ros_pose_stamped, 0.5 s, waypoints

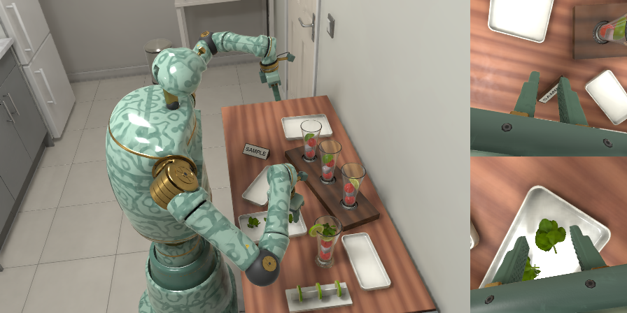R 409 -116 40, 12 14 -98, 73 -68 -1, 54. L 448 318 242, 18 0 -98, -1 -100 0, 25. Base. Camera 228 -1043 1083, 2 77 -64, 99 -9 -8
right_pose: {position: {x: 0.4093, y: -0.1160, z: 0.0400}, orientation: {x: -0.912, y: -0.398, z: -0.084, w: 0.041}}
right_gripper: {position: 0.0541}
left_pose: {position: {x: 0.4478, y: 0.3181, z: 0.2423}, orientation: {x: 0.996, y: -0.005, z: 0.092, w: 0.000}}
left_gripper: {position: 0.0247}
base: {forward: 0.0000, left: 0.0000, turn_left: 0.000}

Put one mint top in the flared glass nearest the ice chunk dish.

right_pose: {position: {x: 0.4109, y: -0.1140, z: 0.0288}, orientation: {x: -0.912, y: -0.398, z: -0.086, w: 0.041}}
right_gripper: {position: 0.0331}
left_pose: {position: {x: 0.4477, y: 0.3184, z: 0.2424}, orientation: {x: 0.996, y: -0.005, z: 0.093, w: 0.000}}
